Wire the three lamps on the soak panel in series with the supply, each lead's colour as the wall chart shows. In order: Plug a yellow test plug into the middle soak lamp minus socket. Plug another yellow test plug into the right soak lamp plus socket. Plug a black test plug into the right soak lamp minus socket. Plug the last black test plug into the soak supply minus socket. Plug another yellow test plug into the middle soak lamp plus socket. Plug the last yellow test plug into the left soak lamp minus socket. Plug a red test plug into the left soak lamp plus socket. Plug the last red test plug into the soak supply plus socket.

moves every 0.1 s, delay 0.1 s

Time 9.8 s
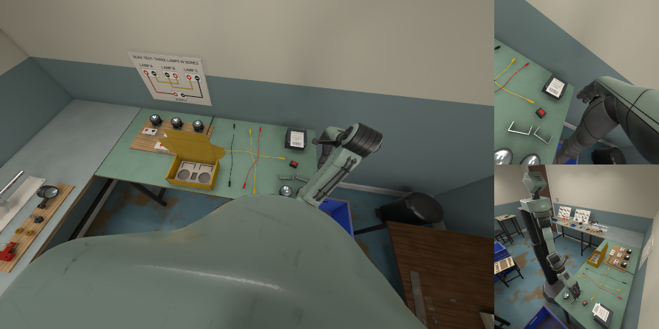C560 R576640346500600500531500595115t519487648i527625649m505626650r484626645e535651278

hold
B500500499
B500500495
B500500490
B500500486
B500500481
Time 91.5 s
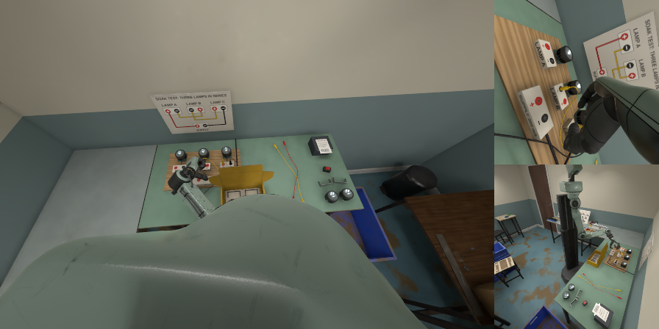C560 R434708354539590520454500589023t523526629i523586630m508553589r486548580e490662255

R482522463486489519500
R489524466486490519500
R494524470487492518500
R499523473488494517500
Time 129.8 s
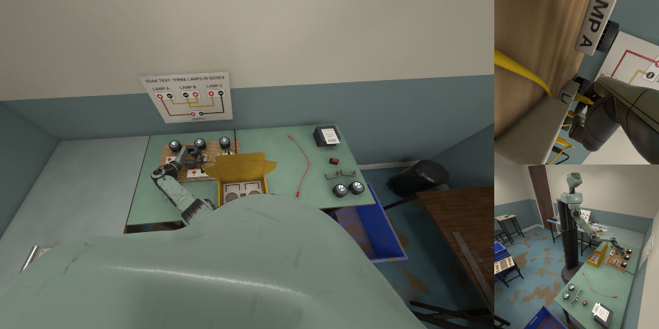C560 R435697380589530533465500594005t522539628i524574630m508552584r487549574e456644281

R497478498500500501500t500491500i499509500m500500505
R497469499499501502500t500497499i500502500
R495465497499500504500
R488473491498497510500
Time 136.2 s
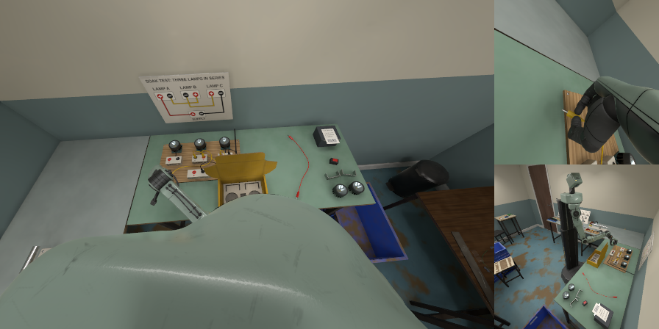C560 R392698343516593533414497550000t523542628i525565631m508554576r486551568e478659261

R500489529525499487500t502513494
R501489530524499487500i503486491
R502490531524499487500t501514493
R502490530523499487500i503485491
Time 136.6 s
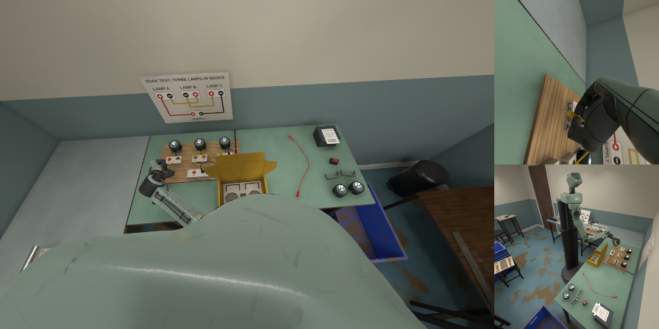C560 R393693356531574560413497549000t523542628i525565631m508554576r486551568e474658262

R502492528521498488500t501515493i503484490
R503494527519497489500
R504495527517497490500
R504499524515497491500
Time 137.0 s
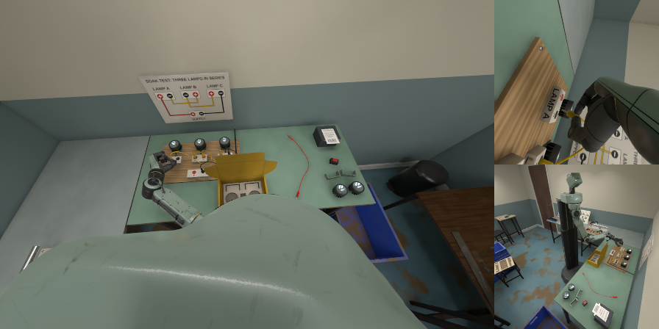C560 R395687372540542581411498545000t523542628i525565632m508554576r486551568e470656265

R505505518512498493500
R505508511508498495500
Rm500500499
R501501500501499499500t501510495i502489492r500501499
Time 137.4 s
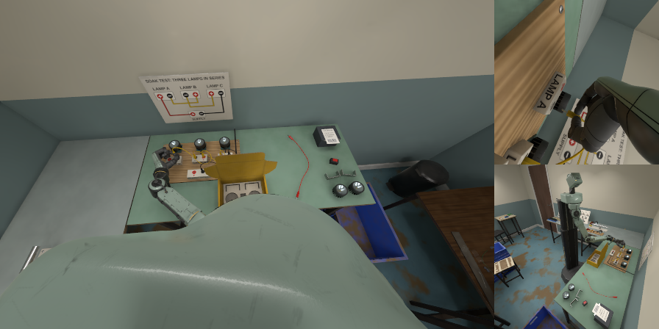C560 R397688379541525588410500543000t523542628i525565632m508554576r486551568e470655267

Rt501507497i502492495
Ri502492495
R500502500
R500505500
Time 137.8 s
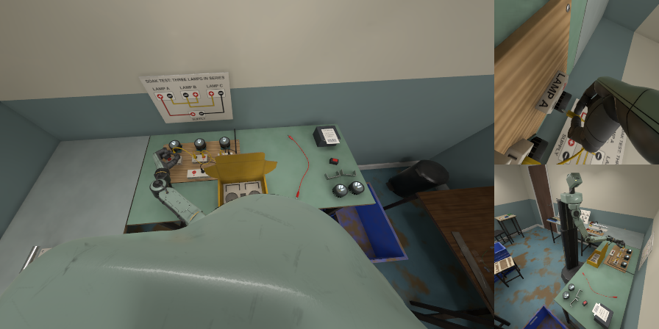C560 R397688379541524588409500542000t523542629i526565632m508554575r486552567e470655267

R500507499499500501500
R500507499
R500507499499500500500
R500506500
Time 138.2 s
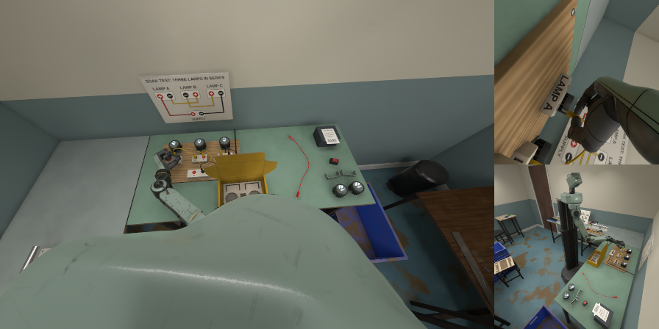C560 R397692379541526588409500542000t523542629i525565632m508554575r486552567e469655267

R500505500
R500504500
R500504500
R500505499
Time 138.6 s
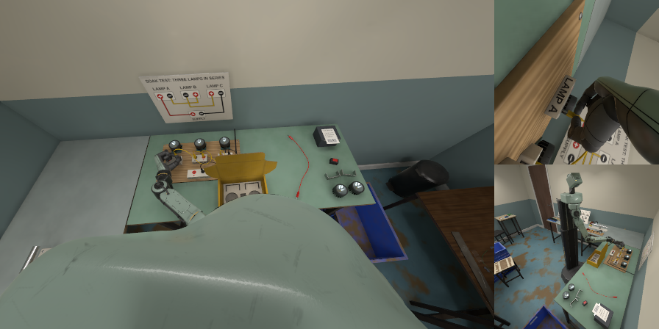C560 R396694379541526588409500542000t523542629i525565632m508554575r486552567e469655267

Rr500499501
R500503499t501509496i501490493
R501503499t502511495i502488492
Rt502513494i503487491
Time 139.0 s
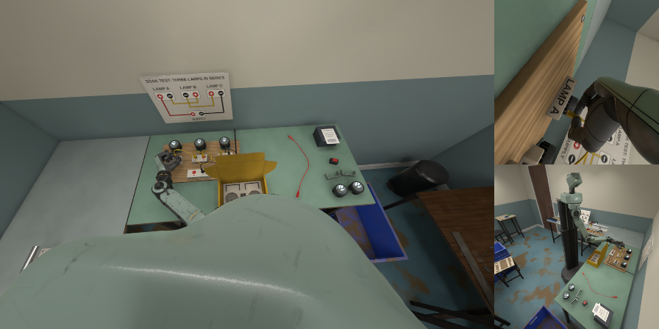C560 R396694378541526588409500542000t522542629i525565631m508554575r486551568e468655267

Rt502514493i503485490
Rt503518491i504482487
R500504500t503518490i504481486
R500505499
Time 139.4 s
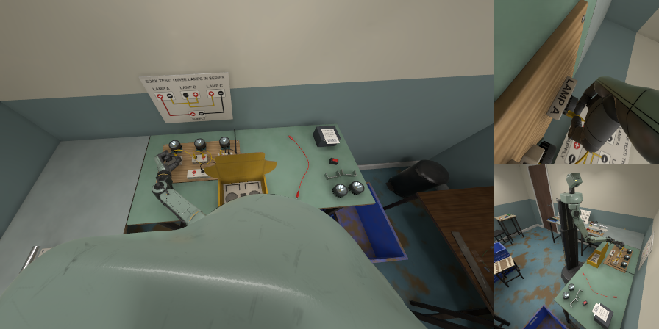C560 R396694378541526588409500542000t522542628i525565632m508554575r486551568e468655267

R501506499
R501505500
R501506500
R502507500
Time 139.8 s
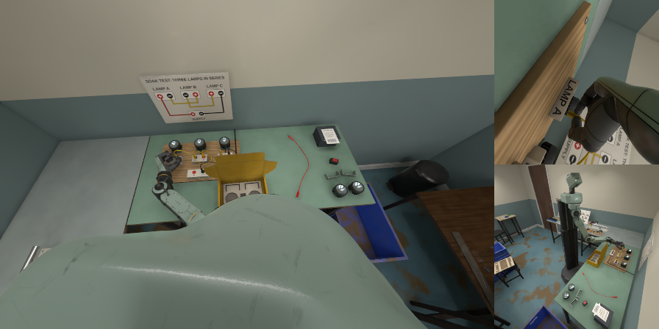C560 R396695378541526588409500542000t522542628i525565631m508554575r486551568e468654268

R502508500
R502510500499500500500
R503511499
R503511499
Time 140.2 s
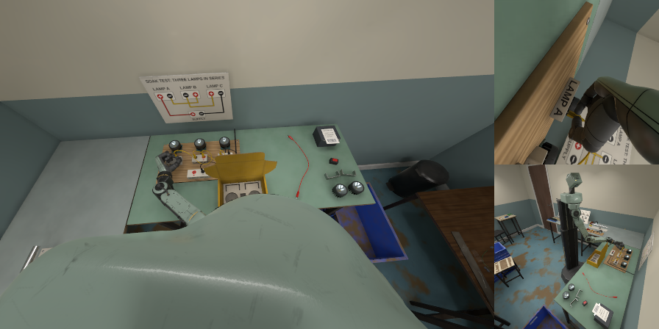C560 R396697379540526588409499542000t521542628i525565631m508554575r486551568e468654268

R502509500
R503510500
hold
R502509500
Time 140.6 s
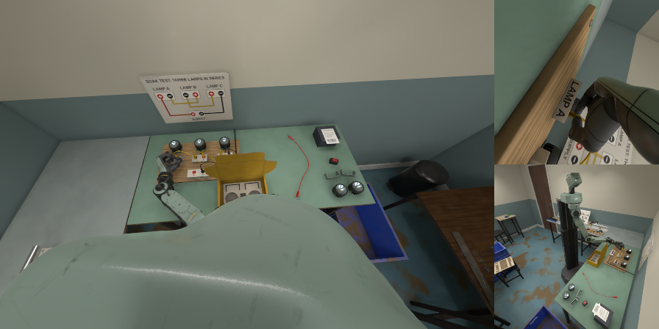C560 R396697379540526588409499542000t521542628i525565632m508554575r486551568e468654268

R501506500
R501505500
R501504500
hold
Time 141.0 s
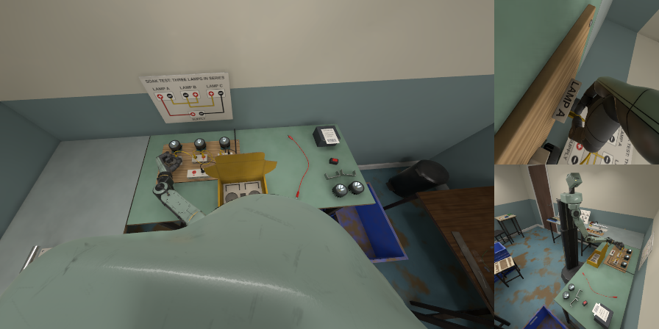C560 R396697378540526588409500542000t521542628i525565631m508554575r486551568e468654268

hold
R501502500t502512495i502488493
R501500499t500502499i500498499
R500499499t500499500i500501500
R500498498
